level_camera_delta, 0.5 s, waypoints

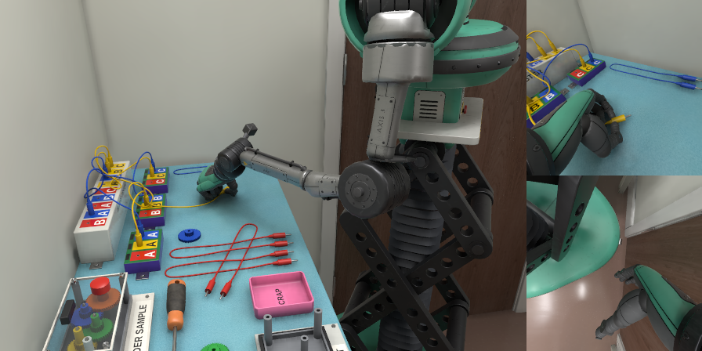R 457 869 1138, 64 73 -24, -63 68 37, 96, tips 15 -12 123, 21 106 124, 4 106 125, -13 107 122, -28 104 102. L -116 523 1019, 21 89 40, 89 0 -45, 1, tips 18 -35 105, 19 -57 107, 6 -45 63, -10 -42 57, -21 -41 52. Base. Camera 1319, -1 42 91, 100 3 0

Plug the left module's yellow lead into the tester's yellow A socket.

Rt500500500i500500500m500500500r500500500 L500492500499501501499t501495498i501505498m500500500r500499499l500499499 B500500500
